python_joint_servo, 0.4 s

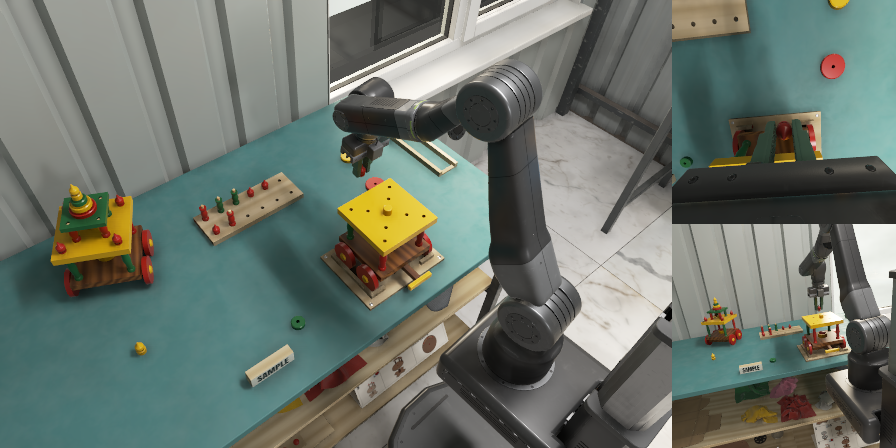R joints -4 33 81 -1 60 8, 592 -28 199, 11 0 -99, -6 -100 0, 19. Torso joints 446. Base. Camera -104 663 1131, 49 -43 -76, -66 -75 0
arm.servo_j([-0.075, 0.582, 1.409, -0.014, 1.044, 0.144])
arm.gripper.move(0.019)
torso.move(0.446)
base.move(0.000, 0.000, 0.000)

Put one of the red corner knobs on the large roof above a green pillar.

arm.servo_j([-0.039, 0.414, 1.574, -0.010, 1.054, 0.107])
arm.gripper.move(0.009)
